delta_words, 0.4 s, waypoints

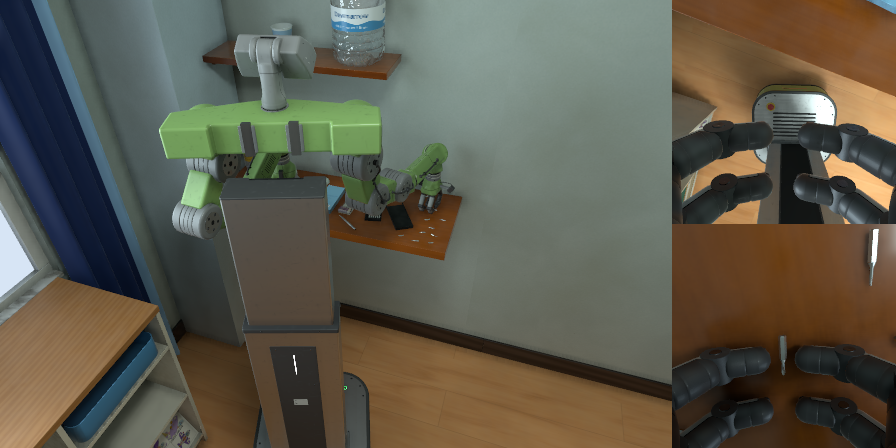R 324 1175 1600, 0 100 -1, -53 -1 -85, 14, tips 18 -15 131, 18 15 131, -18 15 131, -18 -15 130. L -228 1009 1485, 0 100 0, 100 0 -3, 14, tips 18 15 131, 18 -14 130, -18 -14 130, -18 14 130. Base. Camera 2093, -3 61 79, 100 4 0

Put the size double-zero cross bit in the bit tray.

R left 1 down 2 near 1 tipaway 0 close 10t500505500i500495500m500495500r500505500 L right 0 open 1t500500499i500500500m500500500r500500500 B500500500
